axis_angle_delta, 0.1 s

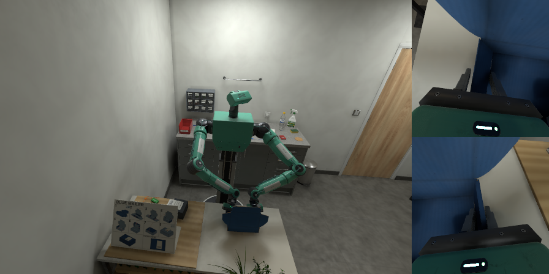R 589 5 907, 70 -16 -70, 1 -97 24, 24. L 573 208 922, 45 15 -88, 4 -99 -15, 45. Base. Camera 1514 -89 2122, -87 -8 -49, -10 99 2

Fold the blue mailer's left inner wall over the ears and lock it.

right position: 0.0 -0.3 -0.8; rotation: -0.46 -0.88 0.11 1.1; gripper: 2.0
left position: 0.9 0.4 0.0; rotation: 0.36 -0.93 -0.08 12.6; gripper: 2.4
